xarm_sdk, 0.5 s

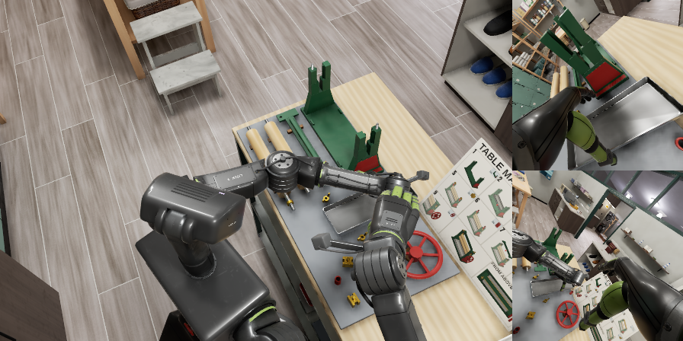R 348 -198 474, 29 17 -94, 81 47 34, 96, tips 15 -12 123, 21 106 124, 4 106 125, -13 107 122, -28 104 102. L 571 -3 79, 0 0 -100, -25 -97 0, 96, tips 15 18 120, 21 -112 121, 4 -113 122, -13 -113 118, -28 -109 99. Base. Camera -44 -434 1310, 28 50 -82, 78 -61 -11
right.set_servo_cartesian([348.4, -198.0, 474.3, 160.0, -0.1, 120.2])
right.set_gripper_position(850)
right.move_thumb(15.0, -12.0, 123.1)
right.move_index(21.1, 105.6, 124.2)
right.move_middle(4.0, 106.3, 125.3)
right.move_ring(-12.5, 106.7, 121.6)
right.move_little(-28.1, 104.4, 102.2)
left.set_servo_cartesian([570.6, -3.1, 78.8, 180.0, -0.2, -14.3])
left.set_gripper_position(850)
left.move_thumb(15.3, 18.2, 119.5)
left.move_index(20.9, -111.9, 120.6)
left.move_middle(4.2, -112.8, 121.8)
left.move_ring(-12.6, -113.2, 118.0)
left.move_little(-27.9, -109.3, 98.8)
base.move(0.0, 0.0, 0.0)

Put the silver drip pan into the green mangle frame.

right.set_servo_cartesian([348.7, -198.2, 474.1, 160.0, -0.1, 120.2])
left.set_servo_cartesian([571.2, -3.7, 34.3, 180.1, 0.1, -14.7])
left.move_thumb(15.0, 18.6, 119.6)
left.move_index(20.9, -111.1, 120.5)
left.move_middle(4.4, -112.3, 121.4)
left.move_ring(-12.6, -113.4, 117.8)
left.move_little(-28.4, -111.4, 97.1)
base.move(-0.2, 0.2, 0.0)
